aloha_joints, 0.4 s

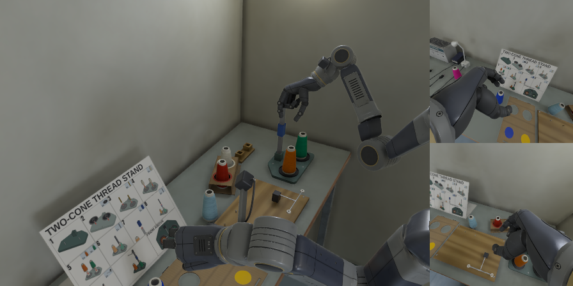R joints 21 43 9 90 34 -105 -1, 544 -277 322, 0 48 -88, 100 -1 -1, 21, tips 16 21 124, 15 72 125, 7 43 74, -10 40 66, -22 39 60. L joints -1 26 39 117 22 -95 22, 500 303 320, 43 -57 -71, -80 -60 0, 57, tips 15 -10 124, 24 -83 126, 6 -83 125, -10 -40 66, -22 -39 59. Torso joints 681. Base. Camera 178 719 865, 47 -71 -53, -84 -54 -2
[-0.020, 0.446, 0.678, 2.036, 0.378, -1.652, 0.387, 0.60, 0.015, -0.010, 0.124, 0.024, -0.083, 0.126, 0.006, -0.083, 0.125, -0.010, -0.040, 0.066, -0.022, -0.039, 0.059, 0.372, 0.752, 0.156, 1.576, 0.590, -1.835, -0.019, 0.22, 0.016, 0.021, 0.124, 0.015, 0.072, 0.125, 0.007, 0.043, 0.074, -0.010, 0.040, 0.066, -0.022, 0.039, 0.060, 0.681, 0.000, 0.000, 0.000]

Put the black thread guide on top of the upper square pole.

[-0.015, 0.445, 0.683, 2.039, 0.385, -1.657, 0.383, 0.60, 0.015, -0.011, 0.124, 0.024, -0.083, 0.125, 0.006, -0.083, 0.125, -0.010, -0.040, 0.066, -0.021, -0.039, 0.059, 0.370, 0.749, 0.156, 1.587, 0.591, -1.841, -0.014, 0.22, 0.016, 0.021, 0.124, 0.015, 0.072, 0.125, 0.007, 0.043, 0.073, -0.010, 0.040, 0.066, -0.022, 0.039, 0.060, 0.681, 0.001, -0.001, 0.000]
